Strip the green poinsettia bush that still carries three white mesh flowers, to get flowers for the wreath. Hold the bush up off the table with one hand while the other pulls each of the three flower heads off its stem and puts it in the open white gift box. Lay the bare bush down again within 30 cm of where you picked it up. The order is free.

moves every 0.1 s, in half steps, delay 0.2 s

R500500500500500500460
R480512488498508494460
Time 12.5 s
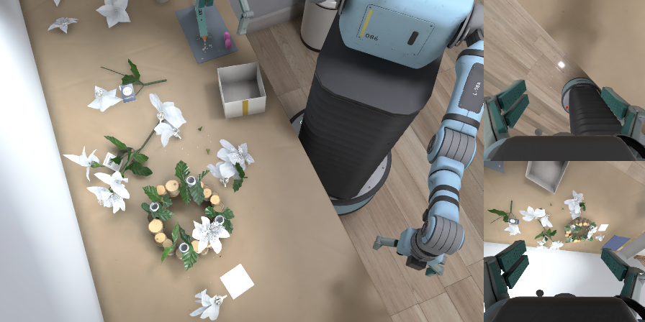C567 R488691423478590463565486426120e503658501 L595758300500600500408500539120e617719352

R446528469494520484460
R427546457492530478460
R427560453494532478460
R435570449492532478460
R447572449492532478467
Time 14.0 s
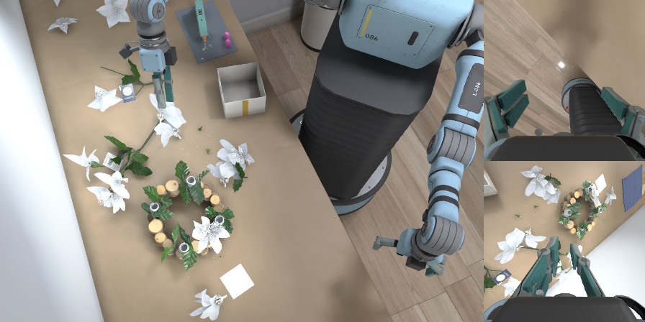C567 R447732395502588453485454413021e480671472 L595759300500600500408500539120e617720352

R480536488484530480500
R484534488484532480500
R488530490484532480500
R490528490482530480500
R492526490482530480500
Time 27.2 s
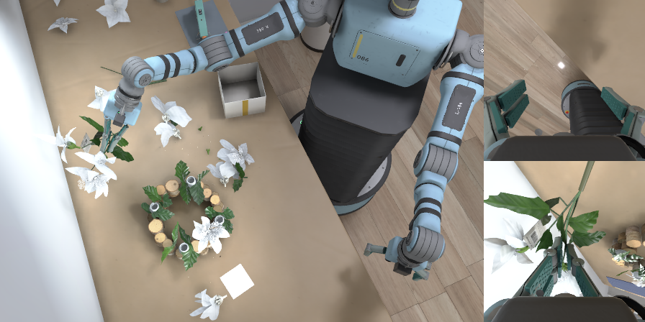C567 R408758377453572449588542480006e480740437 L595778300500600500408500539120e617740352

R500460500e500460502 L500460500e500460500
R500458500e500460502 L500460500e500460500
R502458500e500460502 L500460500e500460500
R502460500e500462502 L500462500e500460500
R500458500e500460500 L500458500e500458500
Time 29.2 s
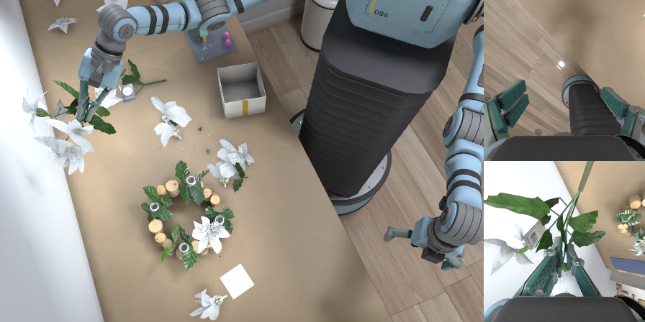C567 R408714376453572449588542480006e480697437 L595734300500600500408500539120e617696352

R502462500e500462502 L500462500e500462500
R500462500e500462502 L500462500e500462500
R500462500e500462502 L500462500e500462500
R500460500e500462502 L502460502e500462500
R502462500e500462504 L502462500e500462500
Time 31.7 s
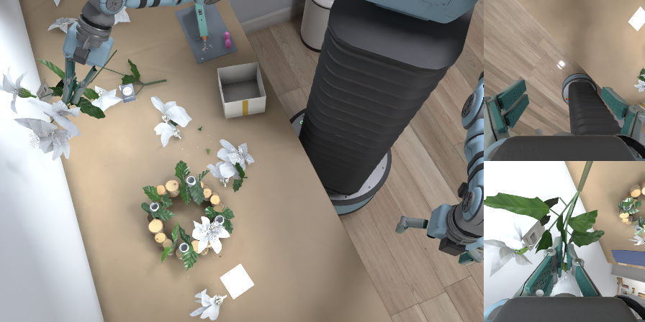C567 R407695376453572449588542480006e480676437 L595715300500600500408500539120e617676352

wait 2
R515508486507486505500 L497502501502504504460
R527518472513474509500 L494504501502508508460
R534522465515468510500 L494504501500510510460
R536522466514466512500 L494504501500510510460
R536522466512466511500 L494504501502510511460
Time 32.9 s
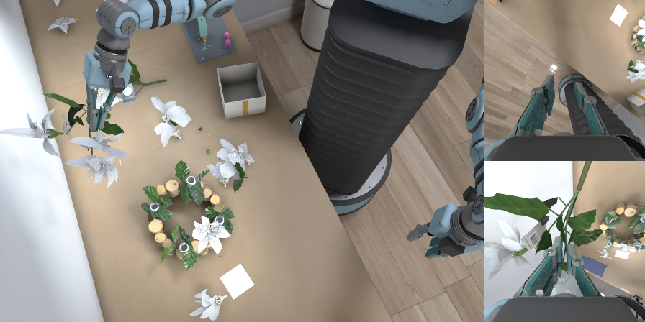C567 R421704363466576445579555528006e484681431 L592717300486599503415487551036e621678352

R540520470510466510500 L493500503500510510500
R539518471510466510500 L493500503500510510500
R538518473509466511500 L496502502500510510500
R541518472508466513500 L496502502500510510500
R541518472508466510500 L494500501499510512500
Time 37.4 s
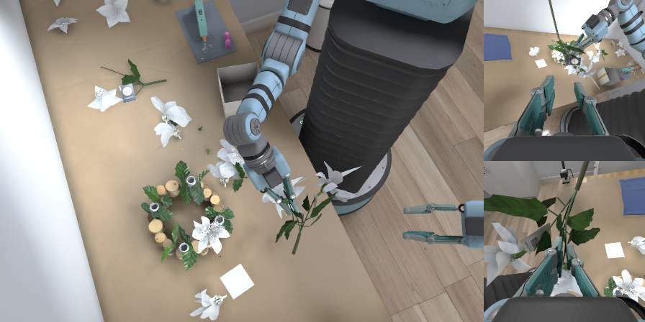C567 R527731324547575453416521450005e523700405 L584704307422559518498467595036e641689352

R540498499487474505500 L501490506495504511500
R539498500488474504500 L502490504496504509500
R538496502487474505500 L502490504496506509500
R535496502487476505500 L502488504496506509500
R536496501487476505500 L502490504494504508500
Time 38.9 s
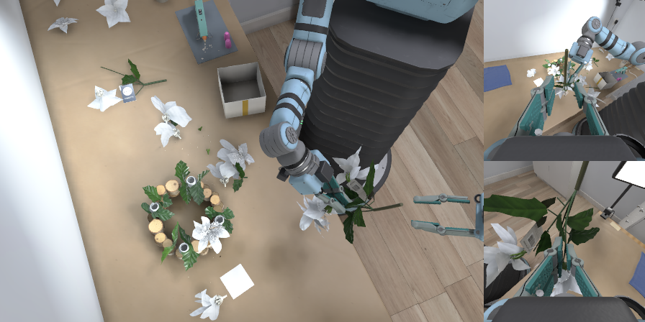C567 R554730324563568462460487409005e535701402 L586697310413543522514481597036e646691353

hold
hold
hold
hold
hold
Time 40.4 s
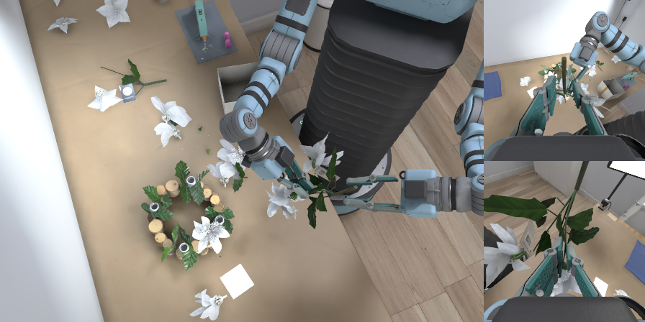C567 R531730334563567462460487409005e520702409 L551700323414547519512482598027e622699362

R492500504 L472510509
L482508505
hold
L499502502
hold
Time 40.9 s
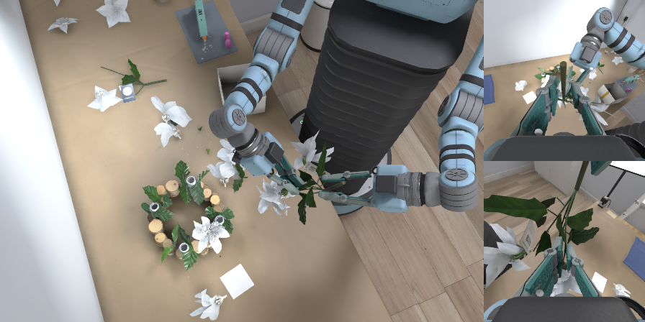C567 R528730335563568462460487409005e518702410 L544703325414547519512482598024e617699365

L500500500
L500498500500500500488
L501500498
L499500497500500500486
hold
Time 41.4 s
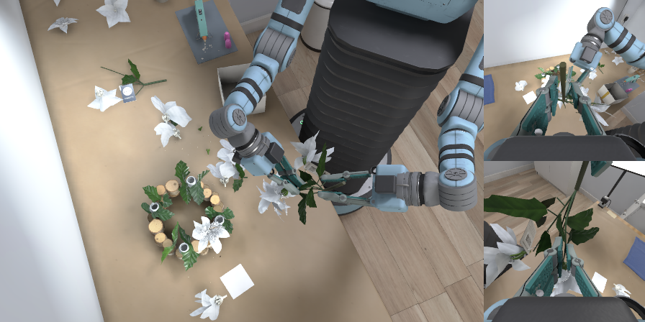C567 R528730335563568462460487409005e518702410 L544703325414547519512482598020e617699365

hold
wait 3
L500500500500500500503
L500500500500500500503
L500500500500500500503
L502500501500498500495
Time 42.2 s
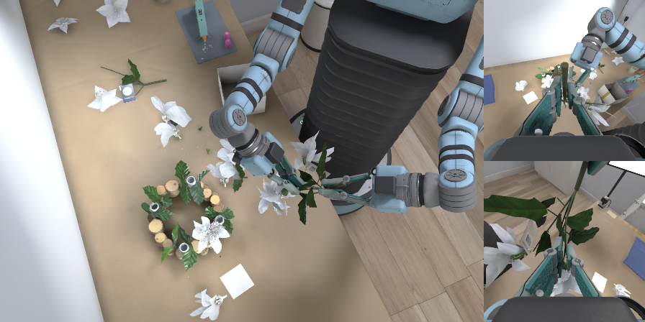C567 R528730335563568462460487409005e518702410 L544703325414547519512482598011e617698365

hold
L500500500500500500500
L500500500500502500497
hold
hold
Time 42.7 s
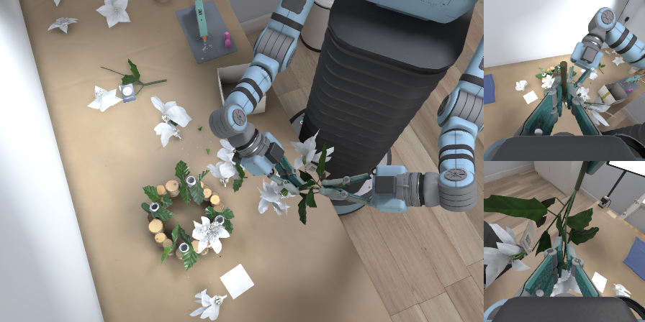C567 R528730335563568462460487409005e518702410 L544703325414547519511482598005e617699365

hold
R500498500500500500505
hold
hold
L500498500
R500500500500500500513
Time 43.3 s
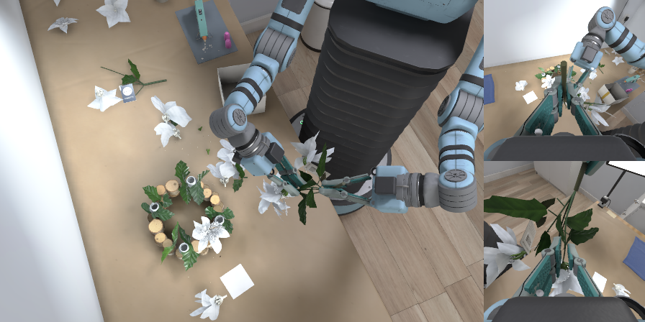C567 R528730335563568462460487409011e518702410 L544703325414547519512482598005e617698365

hold
hold
hold
R489488509
R468466522
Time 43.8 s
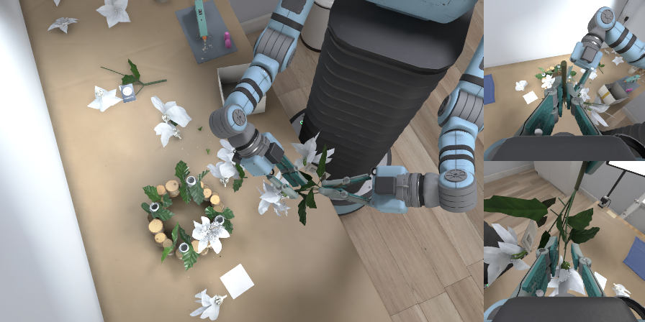C567 R528730335563568462460487409024e518702410 L544703325414547519512482598004e617698365

R452448530
R448444532
R448462530499502502512 L499502502504498498500
R444490525499510504500 L501504503509494497500
R445512520498514506500 L499506504516490494500
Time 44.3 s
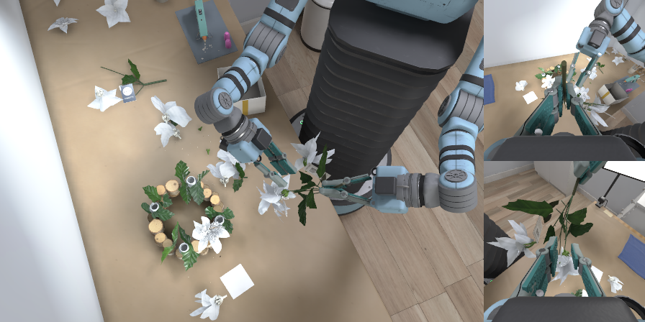C567 R520721340563568462460487410024e511700412 L544703325414547519512482598004e617698364

R444516522497516508500 L499510504524488490500
R443516526498518510500 L498514506531486487500
R445514527498516510500 L498514506531484487500
R445514527498516510500 L500514507532484486500
R445512530496516512500 L500514507532484486500
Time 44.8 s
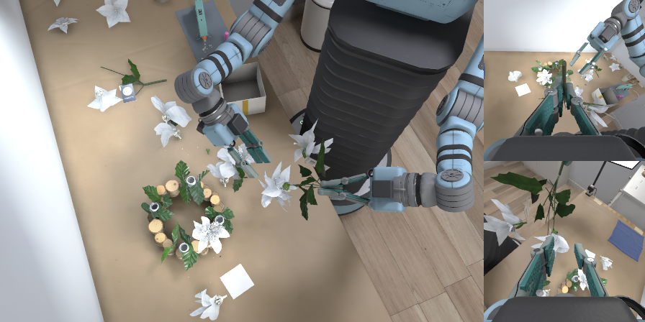C567 R505722347553571453450482416036e504702422 L543705325415549520501465594003e616698365

R447508531498514513500 L500514507531482487500
R447506534498514513500 L500514507531482487500
R449504535498514513500 L500512507529482486500
R449502538497512515500 L500512507530482484500
R453500540496512517500 L500514507530482484500
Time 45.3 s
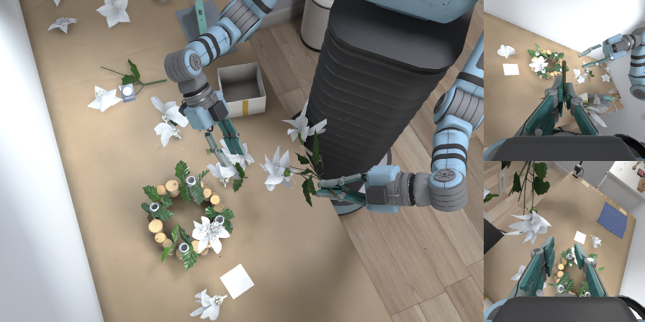C567 R490724354538575445441474424036e497703434 L543709327418553522482440578003e615699366

R453496543497510518500 L500514507529482486500
R458492544497508518500 L500512507529482486500
R459488545497508518500 L502512508530482484500
R465486547498506520500 L502512508529482483500
R471482546498502520500 L500512507527480485500
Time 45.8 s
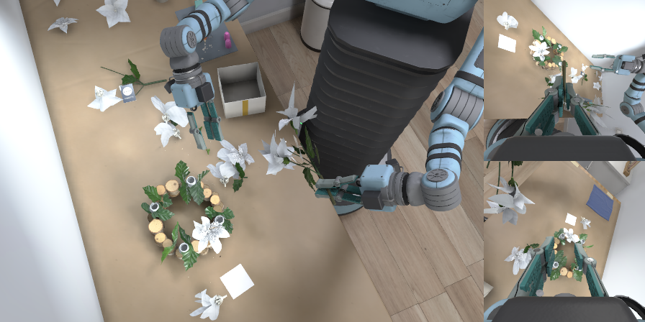C567 R476723367518577439438461432036e489701454 L543713329422558524459424551003e613698367

R482480544498498520500 L500514507527480485500
R493478541499496519500 L502514508527480485500
R504476539501492520500 L502512508529480483500
R517478536503488517500 L503512507529480483500
R529482532503486514500 L503512507527480485500
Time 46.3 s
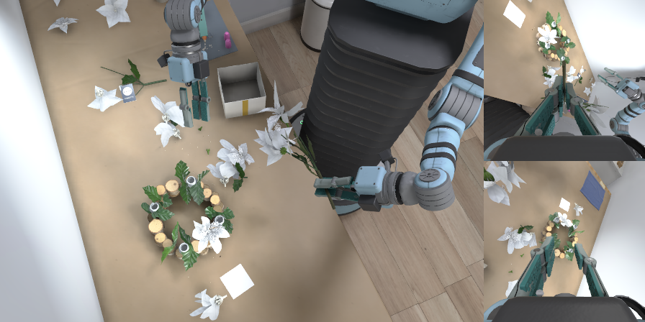C567 R471719377504578437445449433036e484692468 L543717331426562526443421525003e612698367

R539486527504484512500 L502512508526480484500
R549490527506480509500 L502512508526478484500
R555494526507478505500 L502512508526478484500
R556498524508480503500 L503512509526478484500
R559500527509480501500 L503512509527478482500
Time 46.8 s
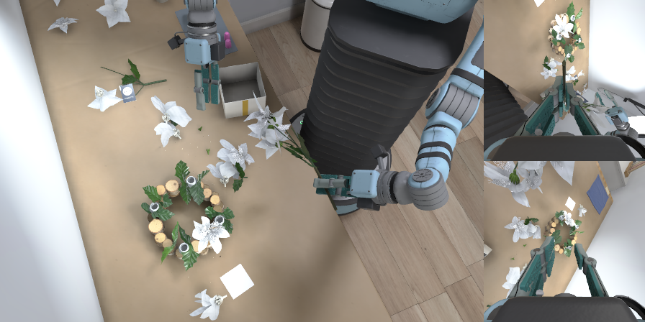C567 R479714385500580440462444426036e479675480 L543720333430566528430429493003e611698368

R556504524509482497500 L502510508526478484500
R553506522508482496500 L502510508524478483500
R539506517507486497500 L502512508525478481500
R522504510 L502510508524478483500
R509504501 L503510509524478483500
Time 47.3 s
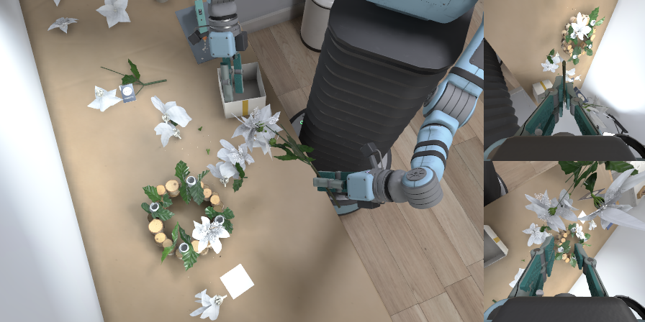C567 R493715392508584446476449417036e477663482 L543723336434569531425446462003e610698369

R504508498501498498500 L503512509524478483500
R502510497 L502510508523478482500
R502512494 L503510509523476482500
R501514491 L504510508523476482500
R502516490 L503510509523476482500
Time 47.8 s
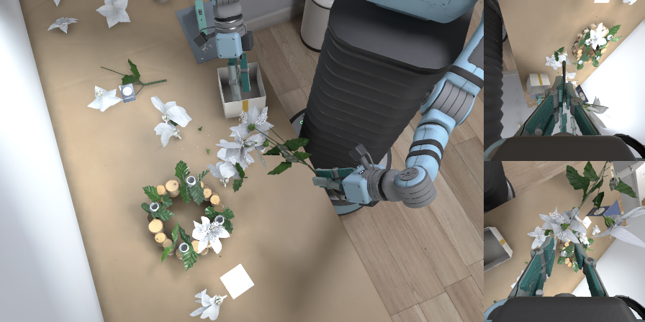C567 R497717392511585448478451416036e479672481 L544726338439572533429469437003e608698370

R501516491 L503510509524476480500
R503514492 L503510509524476480500
R503512492 L503510509523476482500
R502510494 L505510511520476482500
R501510496500500500500 L504508508516480484500
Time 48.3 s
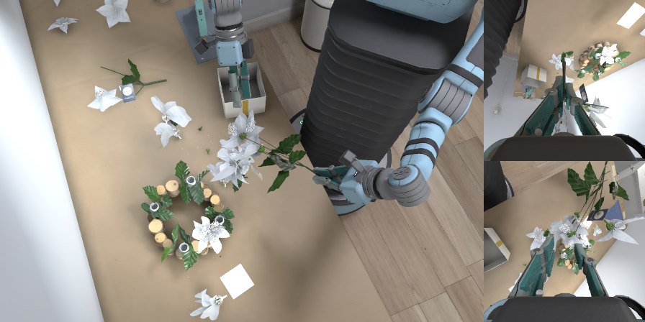C567 R497721390512585448478451416036e484688477 L545730340445575536444499417003e607697370

R502510497 L502502504
R502506497
hold
hold
hold
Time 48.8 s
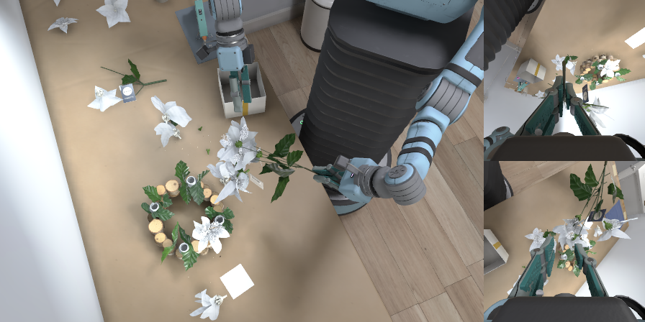C567 R497723389512585448478451416036e486692476 L545731342448577537454511412003e606698371

R508524491495500504500
R515548481492502509500
R514550476493502507500
R510540478
R508536479499500502500
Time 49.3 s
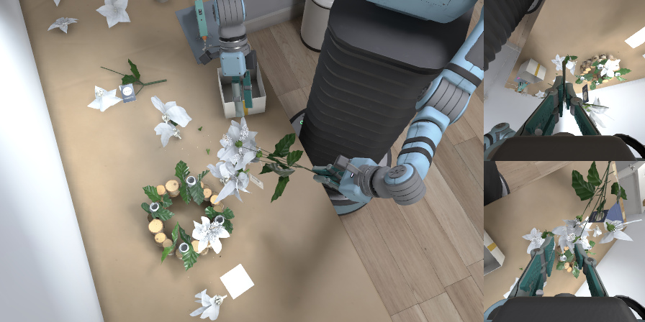C567 R499728387509583445480448417036e490700475 L545731342448577537454511412003e606697371

R505532479
R502518487
hold
R502500501
hold
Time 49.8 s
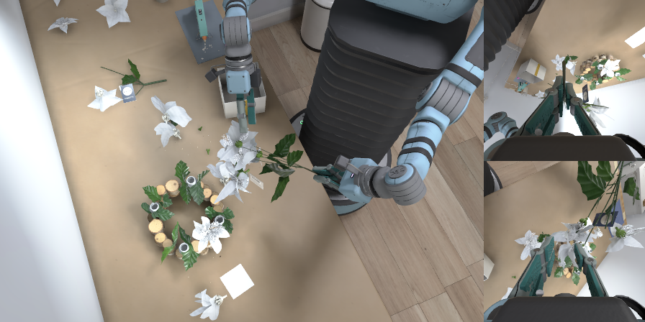C567 R500737381508582444480446418036e501712469 L545731342448577537454511412003e606698371

hold
R500500500500500500464
hold
hold
hold
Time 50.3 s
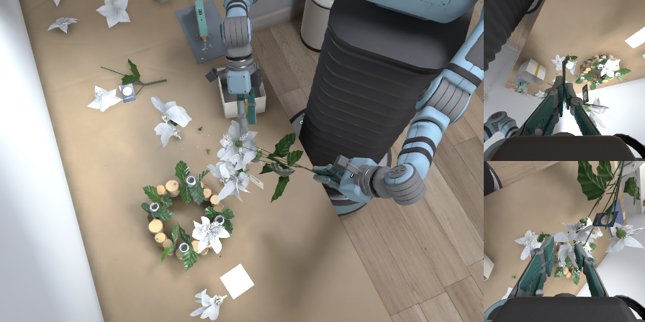C567 R501737381508582444480446418030e501712469 L545731342448577537454511412003e606698371

hold
hold
hold
hold
hold
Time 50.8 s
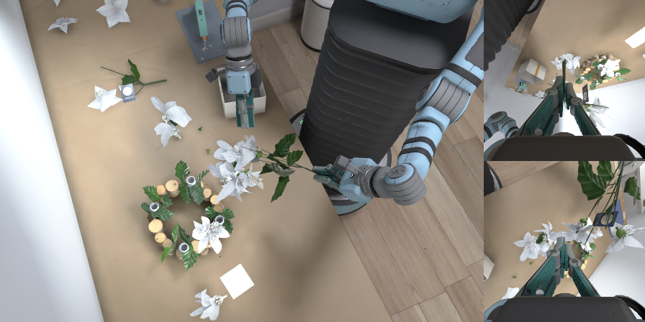C567 R501737381508582444480446418000e501712469 L545731342448577537454511412003e606697371

hold
hold
hold
R486516517500502500540 L508500496504494498500
R472532529500502500540 L513502492509490494500
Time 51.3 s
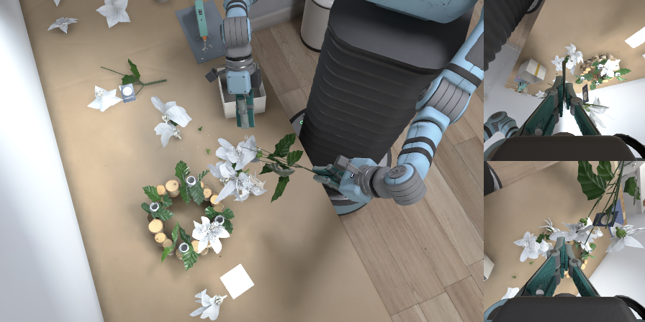C567 R500737381508582444480446418000e501712469 L545731342448577537454511412003e606698371

R470534530499508497540 L514502490512488494500
R472528519500516493533 L514502490509488494500
R477524506500522486500 L517502490509486494500
R482520495503528482500 L517502490510486492500
R484518489503532482500 L515502489512488494500
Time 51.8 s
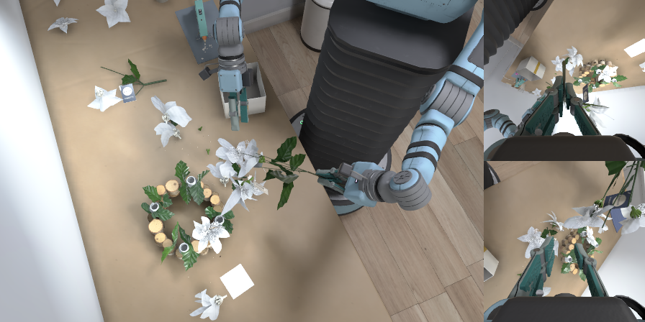C567 R495744386507582443474447419042e498707478 L548731340448576538462519409003e608697369

R486516488501532481500 L515502489511488495500
R486518488501532481500 L517502490509488494500
R488518489501532481500 L516502491509488494500
R490518490502532480500 L514500490509488494500
R490518490502532480500 L515500489509486494500
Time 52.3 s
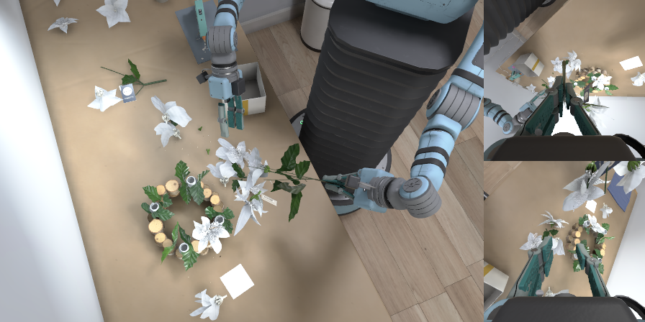C567 R490749384506582443444455430042e500710475 L552732337447576539474530408003e611697367

R491520489502532480500 L517500490509486494500
R492520490502530480500 L516502491511488495500
R494520491502530480500 L516502491512488494500
R495520489504530481500 L517500490510488492500
R497522491504532481500 L516498491509488494500
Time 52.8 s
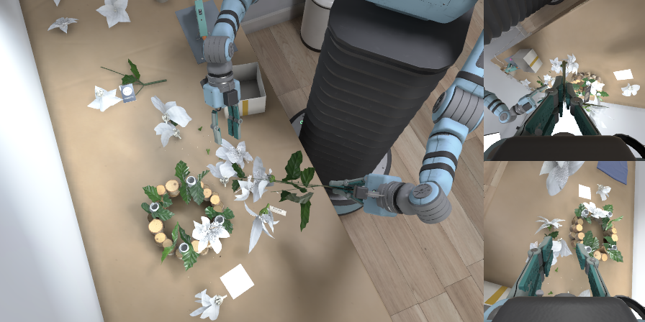C567 R487755381506582443419470449042e503713471 L556732335447575539487539409003e614697365

R497522491502532480500 L516500491509488494500
R500522490502530480500 L516500491509488494500
R501522488502530480500 L516500491511488495500
R502522490503530478500 L516500491511486495500
R502522490505530479500 L517500490509486494500
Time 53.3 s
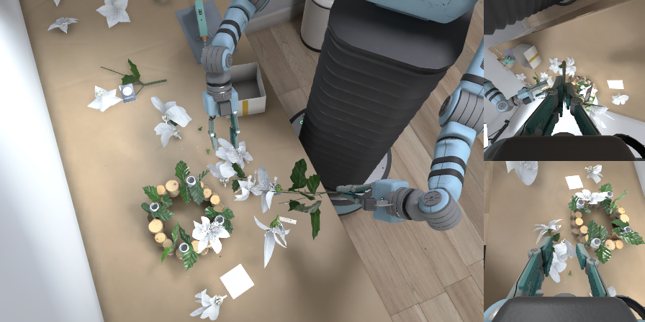C567 R486761378506582443404489474042e506716466 L560732332447574540500548412003e617696363

R505524489505530479500 L517498490509488494500
R508524488505528479500 L516498491511488495500
R510522490503528478500 L516498491511488495500
R510522490503530478500 L516498491509488494500
R512524489506530477500 L516498491509488494500
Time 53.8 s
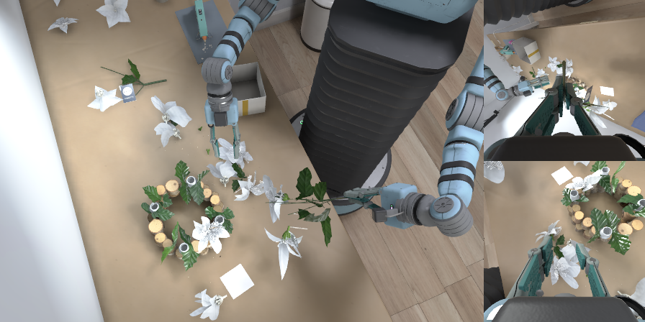C567 R488767375507583445400510501042e510719460 L564732329445573541513555418003e620696361

R515524489506528477500 L516498491511486495500
R515524489506528477500 L517498490511486495500
R516522487506528477500 L517498490509488494500
R518522488506528477500 L516498491509488494500
R521522488508528479500 L516498491511488495500
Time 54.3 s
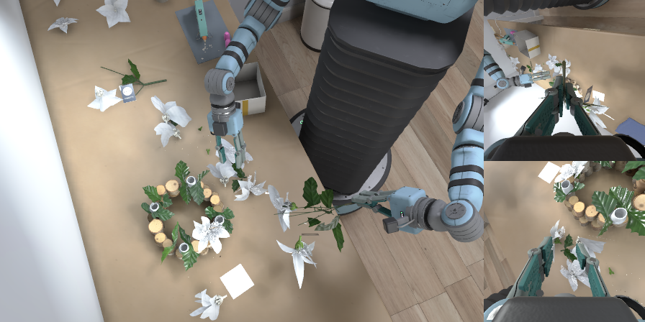C567 R491774372511584447409530528042e513721455 L569732327444572541526562426003e623695359

R522522489508528479500 L517498493511488495500
R522520489508526479500 L515498493509488494500
R515512493505516486500 L509498497505492496500
R507504497 L504498498
R500500500
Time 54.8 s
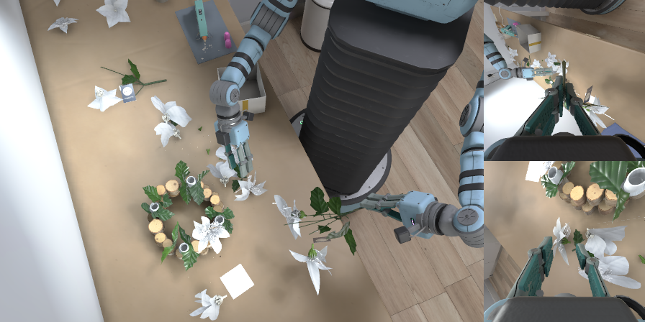C567 R497780368516585449429545554042e518722449 L573731325443571541538567436003e626694358

hold
R501502498500500500503
R509518484
R513536470
R514540469
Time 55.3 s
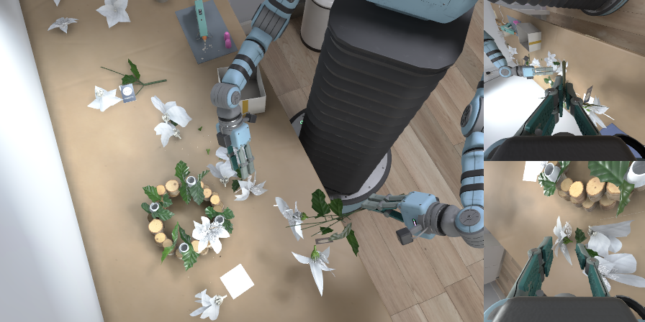C567 R497781368516585449430546554043e518722448 L573731324443571541538567436003e626694358

R511536474
R508532479
R505530482
R504518491
hold
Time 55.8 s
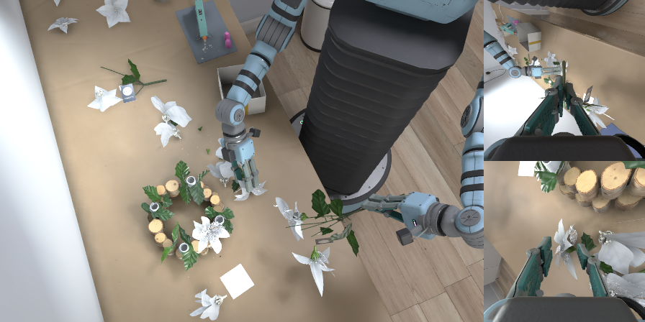C567 R500791360516585449430546554045e521720436 L573731324443571541538567436003e626694358

R500500500
hold
hold
R500500500500500500460
R500500500500500500460
R500500500500500500460
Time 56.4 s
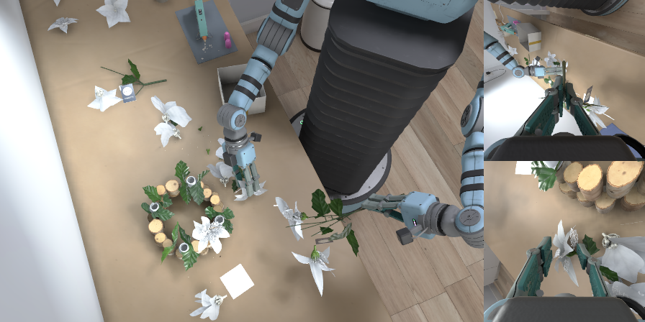C567 R501793359516585449430546554045e521720435 L573731324443571541538567436003e626694358

R500500500500500500463
hold
hold
hold
hold
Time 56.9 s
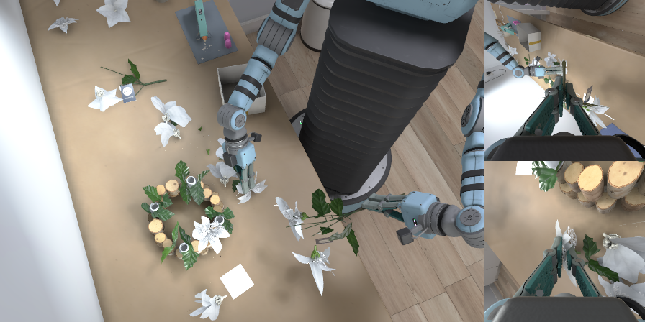C567 R501793359516585449430546554006e521720435 L573731324443571541538567436003e626694358

R497476505
R497450508
R499430512
R503422514
R502414518
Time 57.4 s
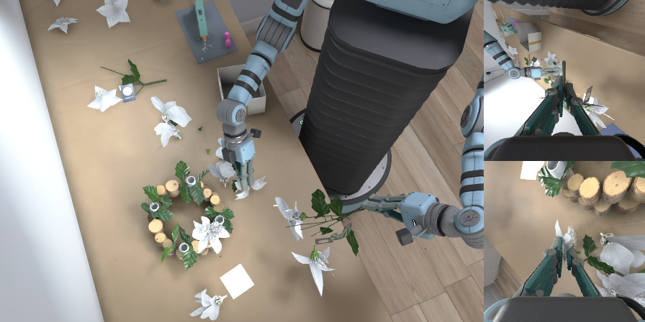C567 R500784360515585449429545555006e521722441 L573731324443571541538567436003e626694358

R502410521
R500414534502498501500
R501432552505496503500
R499458575507494507500 L500500500500500500500
R499482597511492512500
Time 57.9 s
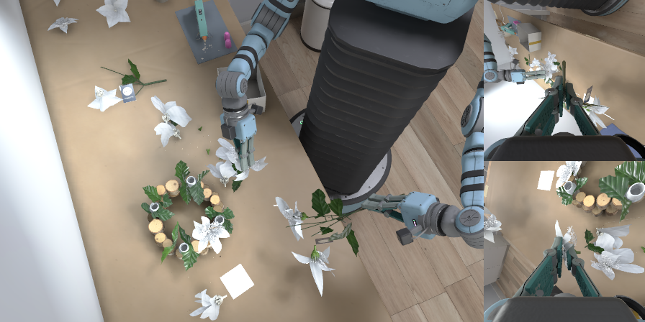C567 R500762369513586450428543555006e516722452 L573731324443571541538567436003e626694358

R497496610511490515500
R496502614513490516500
R495502616515490517500
R495502616515490517500
R495502613516490516500
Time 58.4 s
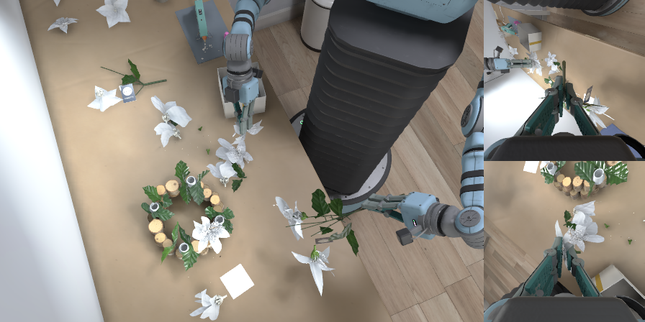C567 R499759397502591459419526553006e508714480 L573731324443571541538567436003e626694357

R496500611516492516500
R496500604513492516500 L500500500
R497500593511492515500
R496498575511494512500
R497498561510494510500
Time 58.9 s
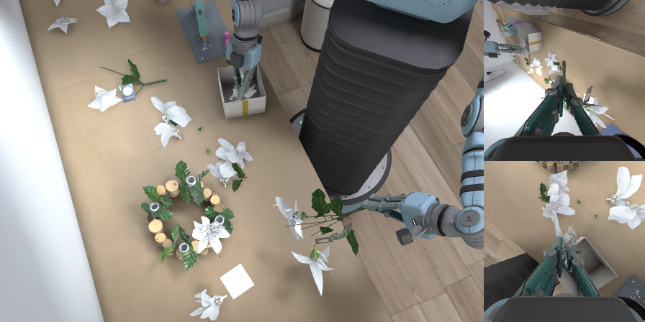C567 R497759422491594467413509549006e496692498 L573731324443571541538567436003e626694357

R501498547508494506500
R508500535506494502500e438408418
R510500517504496498500e457442432
Re480474462
hold
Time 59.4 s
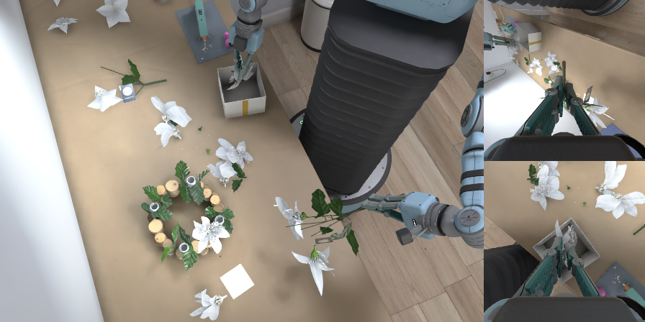C567 R498759435486595472411501545006e480663487 L573731324443571541538567436003e626694358

hold
hold
hold
R497506498494506501500e538546568
R496516495490514500500
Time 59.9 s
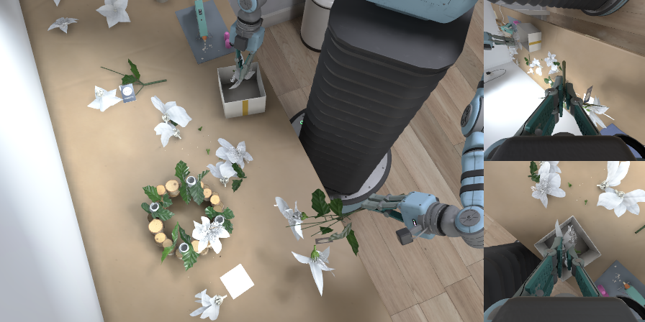C567 R498759435487595472410501545006e479662485 L573731324443571541538567436003e626694358

R500524493487516501500
R501532496489512502500
R502542497492508502500
R502552497
R501562498
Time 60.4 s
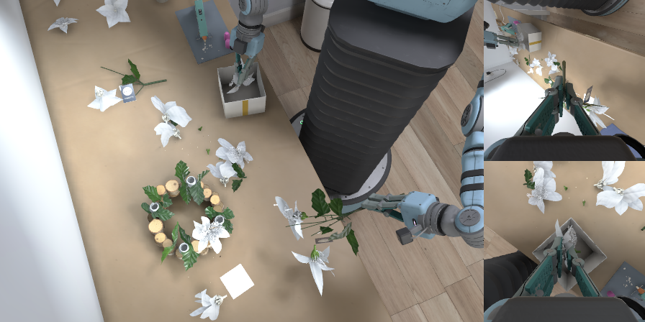C567 R497765434484593467415504553006e494680504 L573731325443571541538567436003e626694358

R502566501
R503566502
R504558501
R504548501
R502538501500500500520
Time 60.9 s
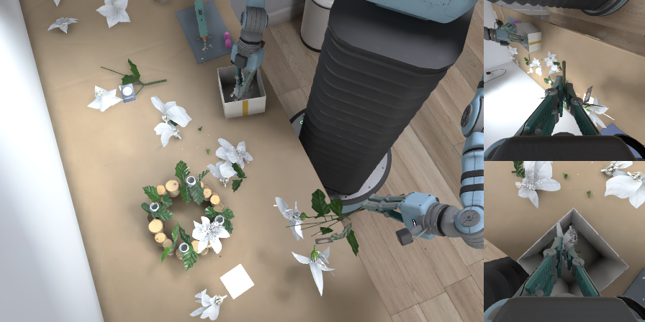C567 R498781434483593466416505554006e514700507 L573731324443571541538567436003e626694358

R502522501
hold
hold
R499500502
hold
